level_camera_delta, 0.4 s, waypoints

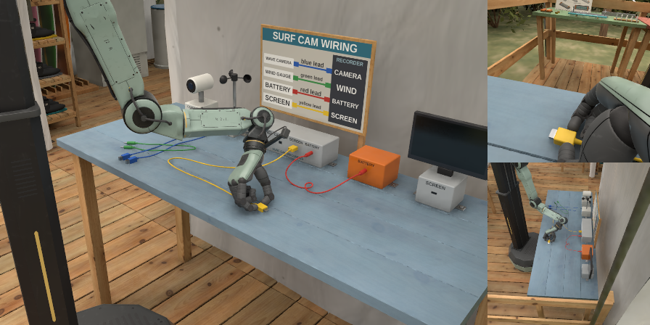R 44 691 1181, 34 87 -37, -74 0 -67, 8, tips 22 36 129, 24 74 131, 8 53 90, -13 48 80. Base. Camera 1491, 0 42 91, 100 0 0

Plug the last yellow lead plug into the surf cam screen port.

R500500500500500500492t502509495i502491495m500500496r500500496
